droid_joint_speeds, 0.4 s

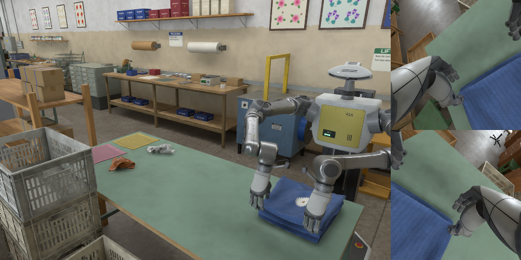R joints 92 35 -100 51 -76 62 -147, 756 -113 900, -38 0 -93, 93 0 -38, 45, tips 14 20 134, 25 82 135, 6 82 136, -11 82 131. L joints 82 35 -78 75 76 -75 58, 758 95 900, -38 0 -93, -93 0 38, 45, tips 14 -20 134, 24 -81 135, 6 -82 135, -11 -82 131. Torso joints 673. Base. Camera 1731 332 1600, -72 -61 -33, -65 76 -1

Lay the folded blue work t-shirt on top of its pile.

[0.20, 0.33, -0.05, 0.62, -0.22, -0.13, 0.39, 0.56, 0.000, 0.000, 0.000, 0.000, 0.000, 0.000, 0.000, 0.000, 0.000, 0.000, 0.000, 0.000, 0.04, 0.32, 0.01, 0.59, -0.16, -0.03, 0.33, 0.57, 0.000, 0.000, 0.000, 0.000, 0.000, 0.000, 0.000, 0.000, 0.000, 0.000, 0.000, 0.000, 0.002, 0.000, 0.000, 0.000]
